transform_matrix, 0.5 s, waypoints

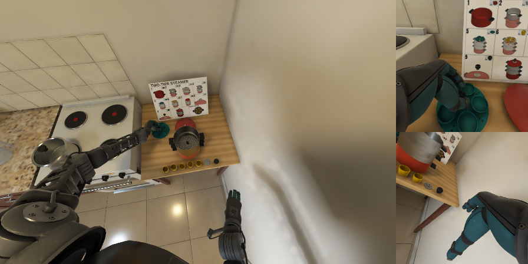R 267 -132 978, 16 -15 -98, 97 20 13, 96, tips 15 -12 123, 21 106 124, 4 106 125, -13 107 122. L 533 508 859, 45 -31 -84, -57 -82 0, 25, tips 15 -27 123, 21 -67 125, 4 -68 125, -12 -70 122. Base. Head 25 63. Camera 217 27 1740, 41 19 -89, 43 -90 0
right matrix: -0.180 0.970 0.162 0.267 0.968 0.204 -0.149 -0.132 -0.178 0.130 -0.975 0.978; gripper: 0.096; thumb: 0.015 -0.012 0.123; index: 0.021 0.106 0.124; middle: 0.004 0.106 0.125; ring: -0.013 0.107 0.122
left matrix: 0.687 -0.572 0.449 0.533 -0.481 -0.820 -0.309 0.508 0.545 -0.004 -0.839 0.859; gripper: 0.025; thumb: 0.015 -0.027 0.123; index: 0.021 -0.067 0.125; middle: 0.004 -0.068 0.125; ring: -0.012 -0.070 0.122
base: 0.000 0.000 0.000
head: 0.441 1.100

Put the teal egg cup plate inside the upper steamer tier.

right matrix: -0.180 0.970 0.162 0.266 0.968 0.204 -0.148 -0.132 -0.177 0.130 -0.976 0.978
left matrix: 0.687 -0.571 0.449 0.533 -0.481 -0.821 -0.308 0.509 0.544 -0.004 -0.839 0.846; gripper: 0.028; thumb: 0.015 -0.025 0.124; index: 0.021 -0.069 0.125; middle: 0.004 -0.069 0.125; ring: -0.012 -0.070 0.121
